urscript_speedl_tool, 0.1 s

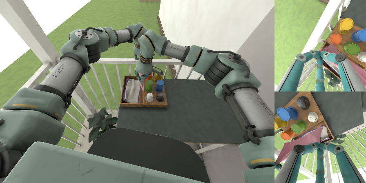R 26 443 436, -10 99 10, -88 -4 -47, 0, tips 0 -10 145, 5 2 144, -5 3 144. L 32 442 657, 11 90 42, 86 12 -49, 1, tips 0 9 145, 7 -3 144, -8 -5 145. Base. Head 12 52. Camera 708, 0 79 62, 100 0 0

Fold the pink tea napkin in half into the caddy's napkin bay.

speedl(in_tool([-0.017, 0.013, 0.024, 0.00, 0.00, 0.00]), a=5) # right
rq_move(255) # right
set_thumb([0.000, 0.000, 0.000]) # right
set_index([0.000, 0.000, 0.000]) # right
set_middle([0.000, 0.000, 0.000]) # right
speedl(in_tool([-0.023, -0.024, 0.016, 0.00, 0.00, 0.00]), a=5) # left
rq_move(255) # left
set_thumb([0.000, 0.000, 0.000]) # left
set_index([0.000, 0.000, 0.000]) # left
set_middle([0.000, 0.000, 0.000]) # left
set_base([0.000, 0.000, 0.00])
set_head([0.00, 0.00])
